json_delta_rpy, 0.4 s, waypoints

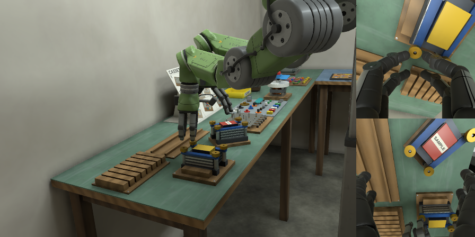R 417 -198 150, 0 0 -100, -100 0 0, 126, tips 18 -80 143, 18 80 143, -18 80 143, -18 -80 143. L 412 -14 109, 8 3 -100, -36 93 0, 18, tips 18 17 147, 18 -17 147, -18 -17 147, -18 17 146. Base. Camera -89 858 464, 50 -82 -28, -86 -50 -7

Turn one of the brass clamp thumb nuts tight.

{"right": {"position": {"x": -0.2, "y": 0.1, "z": 0.0}, "thumb": {"thumb_x": 0.0, "thumb_y": 0.1, "thumb_z": 0.0}, "index": {"index_x": 0.0, "index_y": 0.0, "index_z": 0.1}, "middle": {"middle_x": 0.0, "middle_y": -0.6, "middle_z": 0.4}, "ring": {"ring_x": 0.0, "ring_y": 0.5, "ring_z": 0.6}}, "left": {"position": {"x": -9.9, "y": 10.4, "z": -6.2}, "rotation": {"roll": 0.3, "pitch": -0.2, "yaw": 54.7}, "thumb": {"thumb_x": 0.1, "thumb_y": 0.5, "thumb_z": -0.1}, "index": {"index_x": 0.0, "index_y": 0.1, "index_z": 0.0}, "middle": {"middle_x": 0.0, "middle_y": -0.4, "middle_z": -0.3}, "ring": {"ring_x": 0.0, "ring_y": 0.1, "ring_z": 0.0}}, "base": {"forward": -0.1, "left": 0.1, "turn_left": 0.0}}
